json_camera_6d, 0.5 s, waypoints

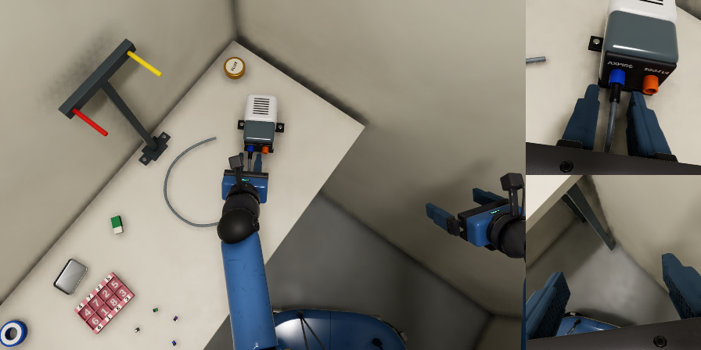R 385 58 796, -19 -28 94, 95 -28 11, 94. L -31 -33 929, 7 -59 80, 100 8 -3, 30. Base. Camera 1769, -1 -27 -96
{"right": {"position": [0.385, 0.058, 0.796], "rotation": [-0.236, -0.919, -0.317, 0.953, -0.283, 0.112], "gripper": 0.094}, "left": {"position": [-0.031, -0.033, 0.929], "rotation": [0.050, -0.801, -0.596, 0.996, 0.081, -0.026], "gripper": 0.030}, "base": [0.000, 0.000, 0.000]}

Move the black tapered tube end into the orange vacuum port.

{"right": {"position": [0.385, 0.057, 0.796], "rotation": [-0.236, -0.919, -0.317, 0.953, -0.283, 0.112], "gripper": 0.094}, "left": {"position": [-0.031, -0.033, 0.929], "rotation": [0.050, -0.802, -0.595, 0.996, 0.081, -0.026], "gripper": 0.000}, "base": [0.000, 0.000, 0.000]}
